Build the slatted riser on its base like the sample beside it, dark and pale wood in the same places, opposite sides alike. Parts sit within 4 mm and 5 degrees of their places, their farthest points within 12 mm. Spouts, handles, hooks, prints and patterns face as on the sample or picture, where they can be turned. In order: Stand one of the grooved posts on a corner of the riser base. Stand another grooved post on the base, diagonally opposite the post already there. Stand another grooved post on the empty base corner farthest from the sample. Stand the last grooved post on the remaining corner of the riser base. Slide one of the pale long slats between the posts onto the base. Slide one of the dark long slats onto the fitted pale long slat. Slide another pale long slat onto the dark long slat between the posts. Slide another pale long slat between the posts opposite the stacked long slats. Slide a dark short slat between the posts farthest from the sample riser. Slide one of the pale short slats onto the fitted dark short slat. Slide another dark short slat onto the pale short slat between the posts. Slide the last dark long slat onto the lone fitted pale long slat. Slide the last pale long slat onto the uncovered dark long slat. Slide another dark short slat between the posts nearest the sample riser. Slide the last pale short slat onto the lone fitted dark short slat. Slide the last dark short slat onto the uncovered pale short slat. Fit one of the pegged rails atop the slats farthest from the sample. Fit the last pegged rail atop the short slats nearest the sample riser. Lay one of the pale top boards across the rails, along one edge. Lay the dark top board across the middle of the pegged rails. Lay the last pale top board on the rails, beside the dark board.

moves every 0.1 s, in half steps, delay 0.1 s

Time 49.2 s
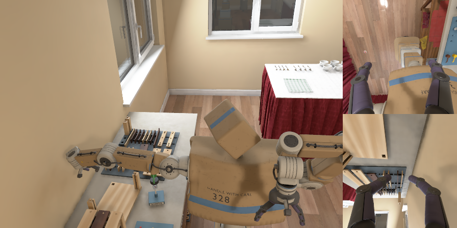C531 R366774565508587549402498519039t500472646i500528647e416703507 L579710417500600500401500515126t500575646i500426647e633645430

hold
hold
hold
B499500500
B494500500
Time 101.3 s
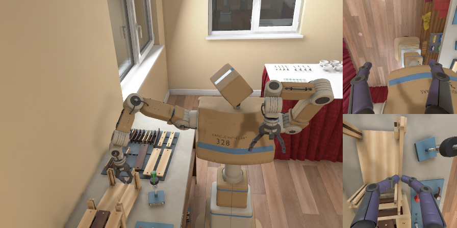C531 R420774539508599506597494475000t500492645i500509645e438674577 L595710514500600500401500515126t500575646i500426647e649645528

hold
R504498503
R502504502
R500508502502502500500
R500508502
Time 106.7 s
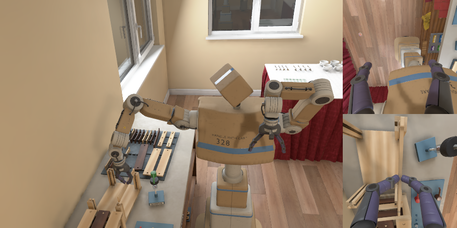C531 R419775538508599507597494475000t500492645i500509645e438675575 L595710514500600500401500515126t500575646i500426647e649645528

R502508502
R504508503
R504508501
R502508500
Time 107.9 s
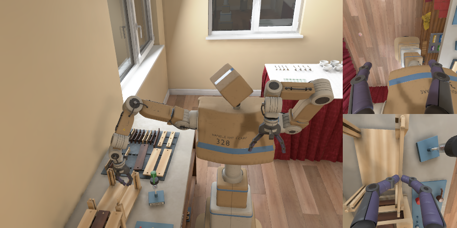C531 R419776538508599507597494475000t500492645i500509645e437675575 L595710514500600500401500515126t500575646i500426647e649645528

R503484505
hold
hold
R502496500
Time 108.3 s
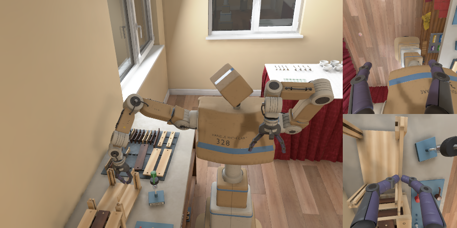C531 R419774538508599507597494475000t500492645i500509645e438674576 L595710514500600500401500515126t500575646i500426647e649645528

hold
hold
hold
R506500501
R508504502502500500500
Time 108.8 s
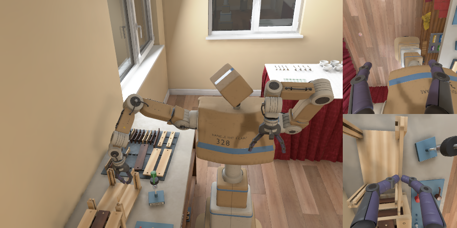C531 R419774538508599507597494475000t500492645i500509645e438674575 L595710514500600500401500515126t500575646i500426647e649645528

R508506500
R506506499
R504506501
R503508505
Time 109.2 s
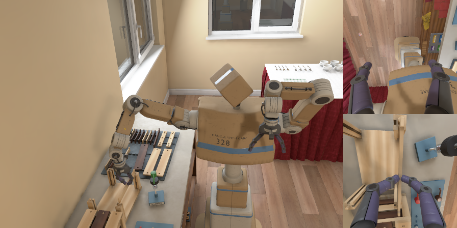C531 R420776538508599508597494475000t500492645i500509645e438675574 L595710514500600500401500515126t500575646i500426647e649645528

R503508505
R502508502
R502496502
hold
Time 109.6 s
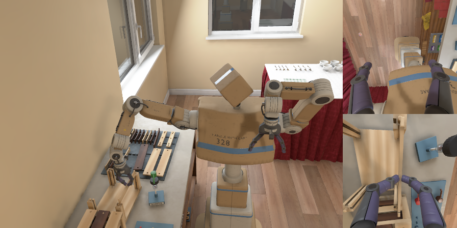C531 R420777538508599508597494475000t500492645i500509645e437676574 L596709515500600500401500515126t500575646i500426647e649645528

hold
hold
hold
hold
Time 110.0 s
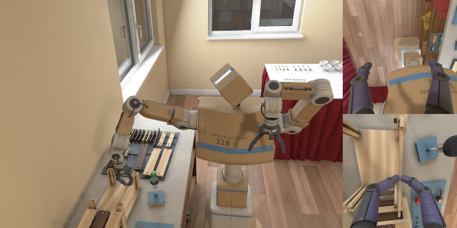C531 R420777538508599508597494475000t500492645i500509645e437676574 L595710514500600500401500515126t500575646i500426647e649645528

R504490503
R504486503
R504486503
R502488500500498500500
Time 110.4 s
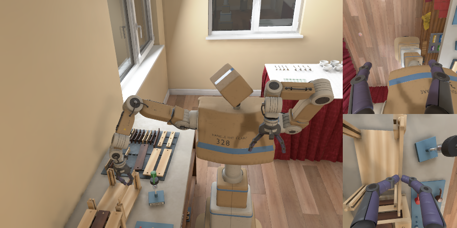C531 R420776538508599508597494475000t500492645i500509645e438675575 L595710514500600500401500515126t500575646i500426647e649645528

hold
R502494502
hold
R504496503
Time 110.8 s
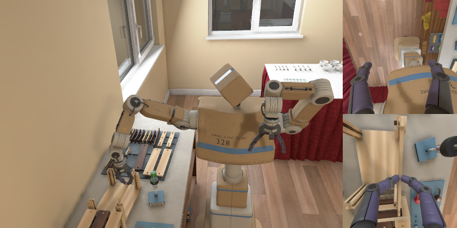C531 R420775538508599508597494476000t500492645i500509645e438674574 L595710514500600500401500515126t500575646i500426647e649645528

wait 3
R502498502
R500500502
R502504502
R502506502
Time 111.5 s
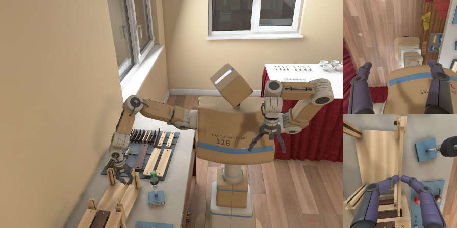C531 R420775538508599508597494476000t500492645i500509645e438675574 L595710514500600500401500515126t500575646i500426647e649645528

R504508503
R502508502
R502508502
R502508500
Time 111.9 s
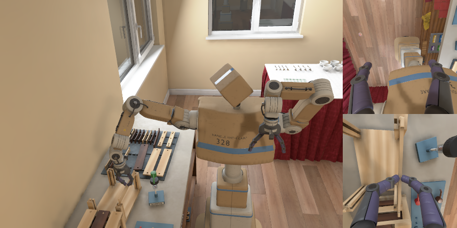C531 R420778538508599508597494476000t500492645i500509645e437676574 L595710514500600500401500515126t500575646i500426647e649645528

R504504501
hold
hold
hold
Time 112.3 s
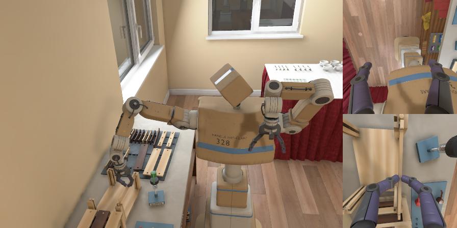C531 R420779538508599508597494476000t500492645i500509645e437677574 L595710514500600500401500515126t500575646i500426647e649645528

R502484502
R502470502
R504470503
R504476503
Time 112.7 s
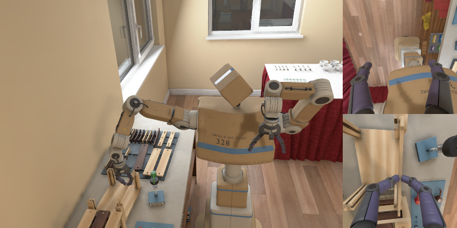C531 R420775538508599508597494476000t500492645i500509645e438675574 L595710514500600500401500515126t500575646i500426647e649645528

R502484502
R502490502500500498500
hold
hold
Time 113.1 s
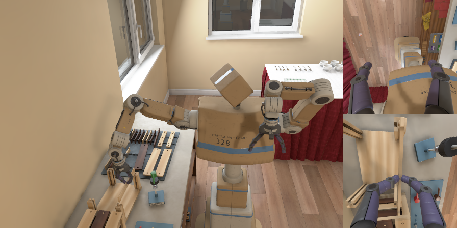C531 R420773538509599508597493476000t500492645i500509645e438674575 L595710514500600500401500515126t500575646i500426647e649645528

hold
R504498503
R504502503500502502500
R503506505
R501508504
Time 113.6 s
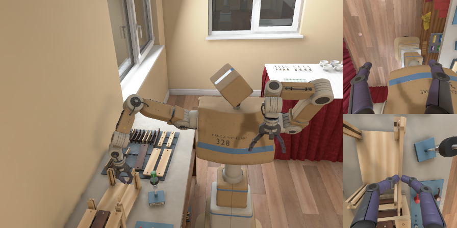C531 R420774538508599508597494475000t500492645i500509645e438674575 L595710514500600500401500515126t500575646i500426647e649645528

R501510504
R504508503
R504508503
R502508502
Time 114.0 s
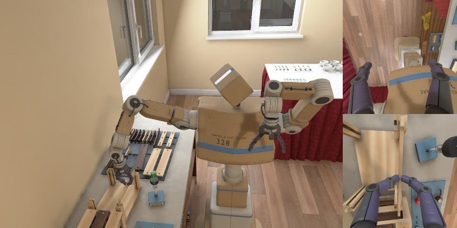C531 R420777538509599508597494475000t500492645i500509645e437676574 L595710514500600500401500515126t500575646i500426647e649645528

R502508502
R504506503
hold
hold
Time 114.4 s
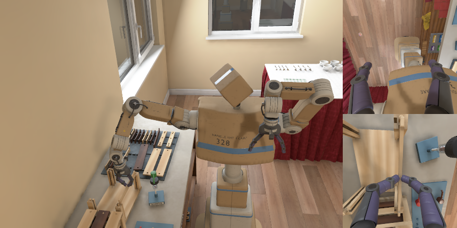C531 R420779538509599508597494475000t500492645i500509645e437677574 L595710514500600500401500515126t500575646i500426647e649645528

R502520502
R502548502
R502574502
R502586500500498502500
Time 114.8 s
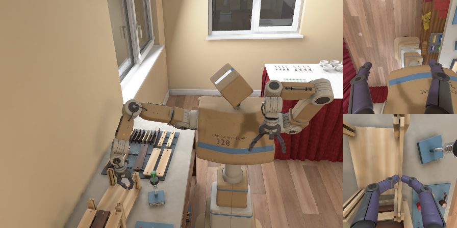C531 R420789538509599508597494475000t500492645i500509645e435683571 L595710514500600500401500515126t500575646i500426647e649645528

R502580502
R504564503
R504540503498500500500
R504524503
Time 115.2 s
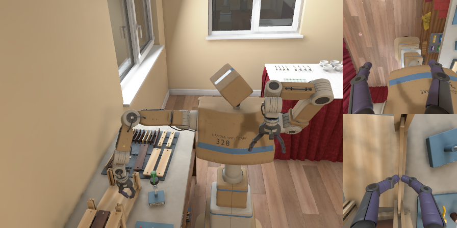C531 R420804539508599509597494476000t500492645i500509645e433692566 L595710514500600500401500515126t500575646i500426647e649645528

R502512502
R502508500
hold
hold
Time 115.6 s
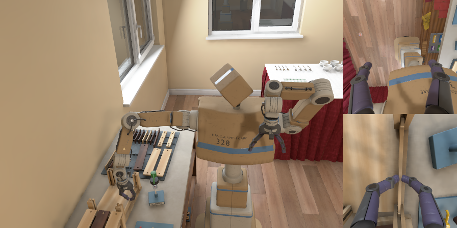C531 R420806539508599508597494476000t500492645i500509645e433694566 L595709514500600500401500515126t500575646i500426647e649645528

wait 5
Rt500522487i500466478
Rt500510496i500484493
Rt500499500i500501500
Rt500497500i500503500
hold
R502496502
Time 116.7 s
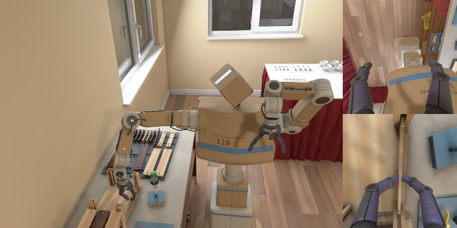C531 R420806538508599508597494476006t500489645i500511646e433694565 L595710514500600500401500515126t500575646i500426647e649645528

hold
Rt500498500i500502500
hold
Rt500497500i500503500
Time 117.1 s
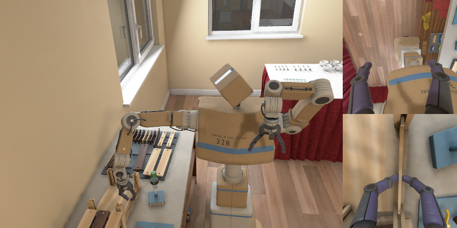C531 R420806538508599508597494476008t500488645i500513646e433694566 L595709514500600500401500515126t500575646i500426647e649645528

Rt500497501i500502501
Rt500497501i500502501
hold
Ri500501500
Rt500499500
hold
R502492502t500501500i500499500
R501474504t500504499i500494498
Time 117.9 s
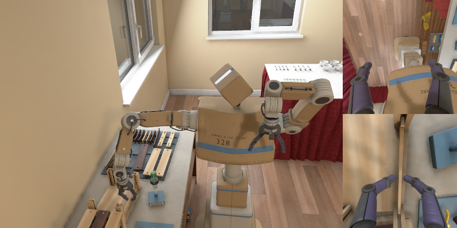C531 R420806538508599508597494476016t500483646i500516646e433693566 L595710514500600500401500515126t500575646i500426647e649645528

R500452508t500500501i500499500
R492434531502500502500t500504499i500493498
R480426559503500505500t500500501i500502501
R468434590505498505500i500502501
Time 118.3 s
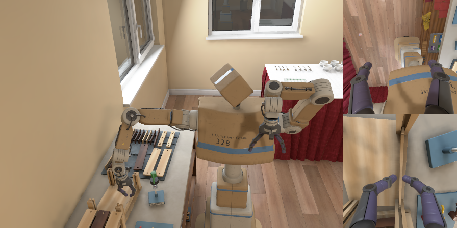C531 R418796543507599508597495476009t500486646i500511645e433686575 L595710514500600501401500515126t500575646i500426647e649645528

R460446612509498506500e510454563
R457460624509500506500t500499500e514456552
R455468628509500506500
R455476628509498506500
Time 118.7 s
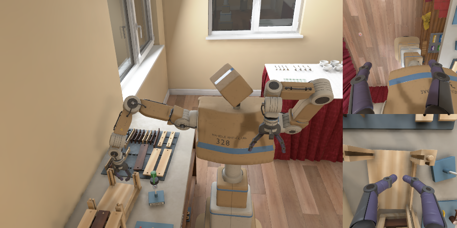C531 R409786566504599513597500476012t500485646i500514646e436677589 L595710514500600501401500515126t500575646i500426647e649645528

R455482628509500506500
R454488630509500506500
R454494630509500508500
R454500630509498508500
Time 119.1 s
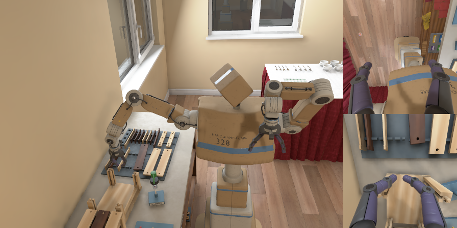C531 R399784593500598518597504477013t500485646i500514646e438674596 L595710514500600500401500515126t500575646i500426647e649645528

R454506630509498508500
R455512626509500506500
R458520622509500506500
R462530613509498508500
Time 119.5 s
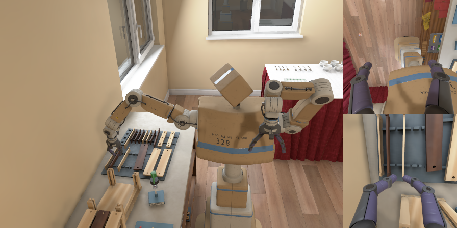C531 R390786616496597523597509478013t500485646i500514646e436678600 L595710514500600500401500515126t500575646i500426647e649645528

R467538593507498507500
R477542563
R490544533
R497534514
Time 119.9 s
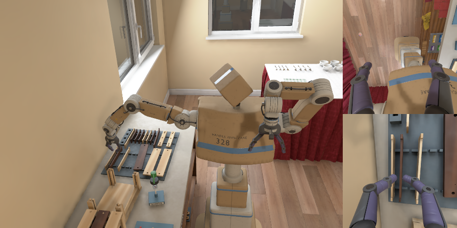C531 R382794636493596527597513479013t500485646i500514646e433690604 L595710515500600500401500515126t500575646i500426647e649645528

R501520504502500502500
R502510500
R504504501
R504500501
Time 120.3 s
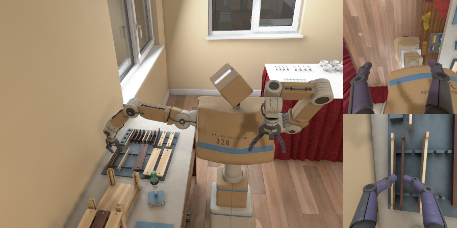C531 R382800638492596528597514479013t500485646i500514646e432696604 L595710514500600500401500515126t500575646i500426647e649645528

hold
hold
hold
R506514501500502500500
R508532500
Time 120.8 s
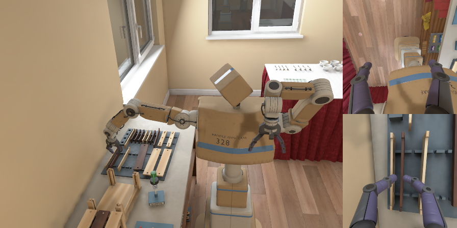C531 R382800638492596528597514479013t500485646i500514646e432696604 L595710514500600500401500515126t500575646i500426647e649645528

R506536499
R504530501
R504520503
R502510502
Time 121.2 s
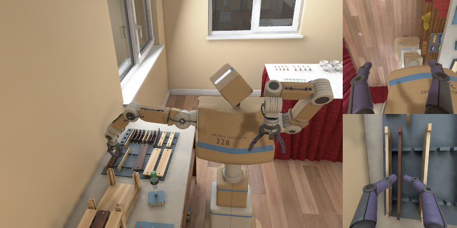C531 R383808638493596528597514478013t500485646i500514646e431703603 L595710514500600500401500515126t500575646i500426647e649645528

hold
R504498501
hold
hold
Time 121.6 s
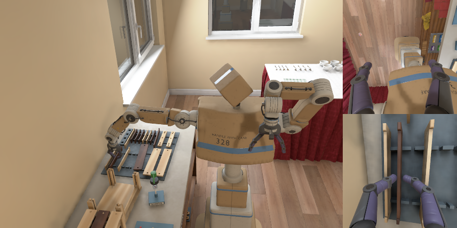C531 R383809638492596528597514478013t500485646i500514646e431704603 L595710514500600500401500515126t500575646i500426647e649645528

Rt500505500i500495500
hold
Rt500505500i500495500
Rt500506500i500495500
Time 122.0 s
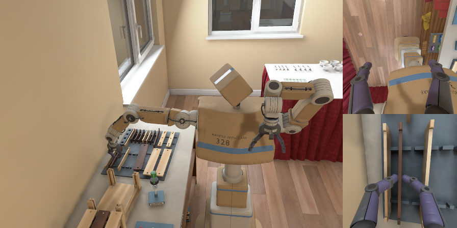C531 R383809638492596528597514478005t500489646i500511647e431703603 L595710514500600500401500515126t500575646i500426647e649645528

Rt500506497i500491496
Rt500516491i500476486
Rt500525484i500463474
Rt500527482i500461472
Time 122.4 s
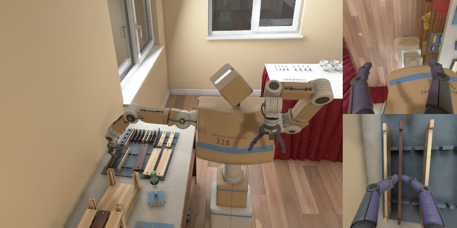C531 R383809638492596528597514478001t500492645i500509646e431704603 L595710514500600500401500515126t500575646i500426647e649645528

R502494500t500527483
R502486500
R502478500t500526484
R502470502
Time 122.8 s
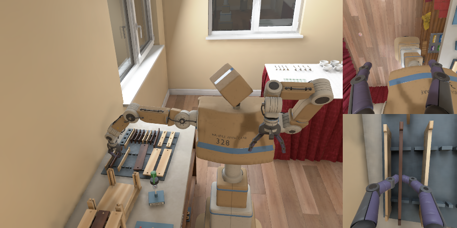C531 R383807638492596528597514478000t500492645i500509646e431702603 L595710514500600500401500515126t500575646i500426647e649645528

R502464502
R502466500
R502472500
R502482500500500498500
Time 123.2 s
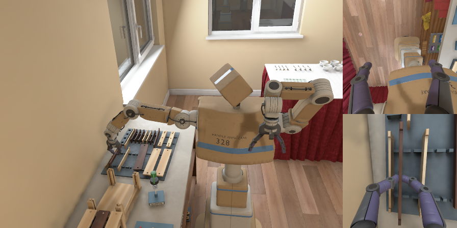C531 R382801638492596528597514478000t500492645i500509646e432696604 L595710514500600500401500515126t500575646i500426647e649645528

hold
hold
hold
hold
R504474499
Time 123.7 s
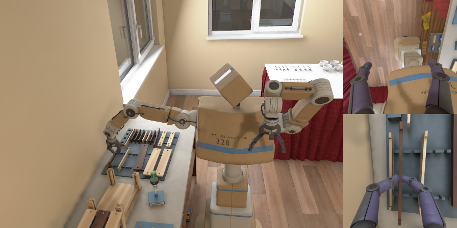C531 R382800638493596528597513478000t500492645i500509646e432696604 L595710514500600500401500515126t500575646i500426647e649645528

R505448495
R512424480
R520412459500502498500
R528408430499502496500
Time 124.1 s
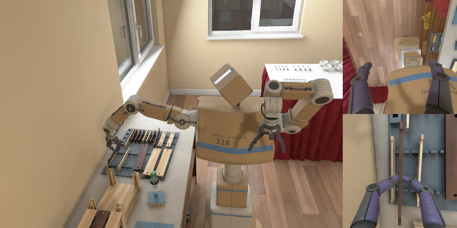C531 R384789634493596528597514478000t500492645i500509646e435683603 L595710514500600500401500515126t500575646i500426647e649645528

R537414407497502493500
R544426392497502493500
R547440385497502493500
R548452381497502493500
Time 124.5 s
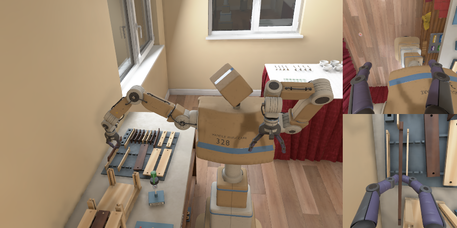C531 R391772614496596527597510477000t500492645i500509646e441667595 L595710514500600500401500515126t500575646i500426647e649645528

R551458375498502491500
R551468375498502491500
R552474372498502491500
R552482372497504493500
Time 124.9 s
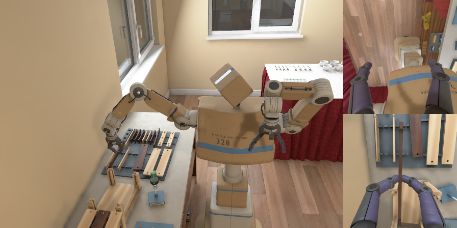C531 R401764588501596527597506477000t500492645i500509646e445661585 L595710514500600500401500515126t500575646i500426647e649645528

R552486372495504493500
R552494372496502491500
R551502374496502491500e505514423
R548512379497502493500
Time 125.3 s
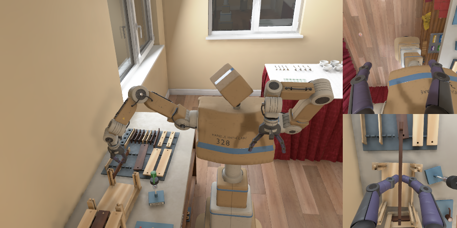C531 R412762560506597525597501475000t500492645i500509646e446662571 L595710514500600500401500515126t500575646i500426647e649645528

R543522394497502493500
R533532423
R522540451496502497500
R508534479
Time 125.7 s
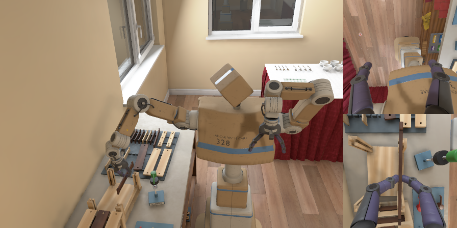C531 R420768540510596525597497474000t500492645i500509646e446668559 L595710514500600500401500515126t500575646i500426647e649645528

R503524494
R502516500
R504508503
R504504503498500500500
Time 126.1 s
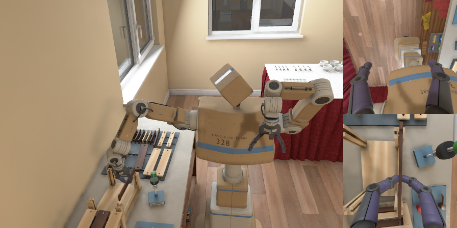C531 R420774538510597524596497474000t500492645i500509646e445671558 L595709514500600500401500515126t500575646i500426647e649645528

R502502502
R502502502
hold
hold
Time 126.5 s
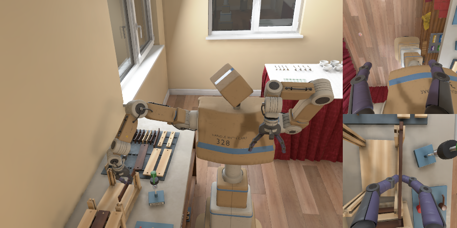C531 R420775538510597524596496474000t500492645i500509646e444672558 L595710514500600500401500515126t500575646i500426647e649645528

hold
R502500500
R500504500
R500506502500500502500
R502508502
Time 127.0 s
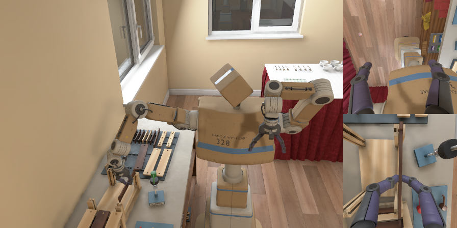C531 R420776538510597524596496474000t500492645i500509646e444673558 L595710514500600500401500515126t500575646i500426647e649645528

R502508502
R502508502
R502508502
R504508503
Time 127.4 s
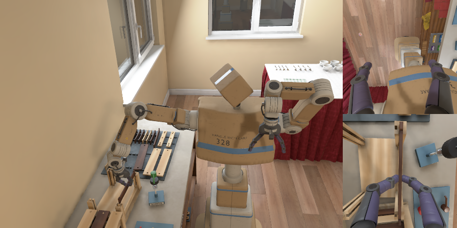C531 R420779538510597523596497474000t500492645i500509646e443674557 L595710514500600500401500515126t500575646i500426647e649645528

R504506501
hold
R502498502
hold
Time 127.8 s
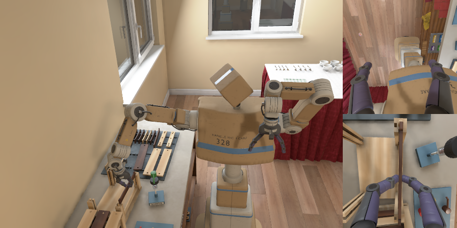C531 R420781538510597523596497474000t500492645i500509646e443675557 L595710514500600500401500515126t500575646i500426647e649645528

hold
R504510501
R504526503
R502542502
R502550502500500500500t500525485i500461471
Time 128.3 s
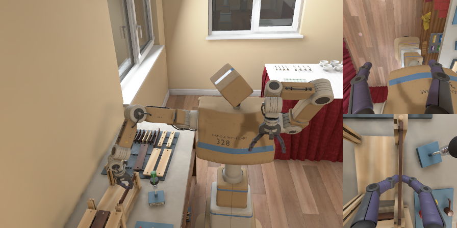C531 R420786538510597524596497474000t500492645i500509646e442679556 L595710514500600500401500515126t500575646i500426647e649645528

R502544502
R503538505
R504528503
R504518503
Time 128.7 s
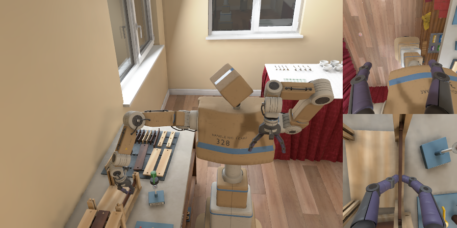C531 R420795538510597524596497474000t500492645i500509646e440686553 L595709514500600500401500515126t500575646i500426647e649645528

R502512502
R502506502
R502502500
hold
